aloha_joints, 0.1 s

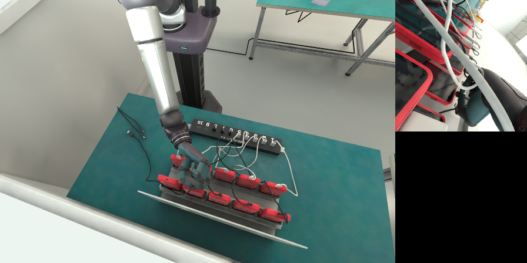R joints -14 61 9 86 -29 -52 -78, 725 303 207, 99 8 -9, -8 100 0, 1, tips 15 35 106, 18 57 109, 7 45 63, -10 43 56, -22 41 51. Torso joints 743. Base. Camera 796 372 754, -42 -18 -89, -28 96 -6
[-0.246, 1.062, 0.152, 1.493, -0.506, -0.915, -1.360, 0.01, 0.015, 0.035, 0.106, 0.018, 0.057, 0.109, 0.007, 0.045, 0.063, -0.010, 0.043, 0.056, -0.022, 0.041, 0.051, 0.743, 0.000, 0.000, 0.000]

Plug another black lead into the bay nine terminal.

[-0.265, 1.088, 0.159, 1.502, -0.386, -0.984, -1.434, 0.00, 0.020, 0.053, 0.094, 0.022, 0.038, 0.095, 0.007, 0.045, 0.062, -0.011, 0.043, 0.056, -0.021, 0.041, 0.051, 0.743, 0.000, 0.000, 0.000]
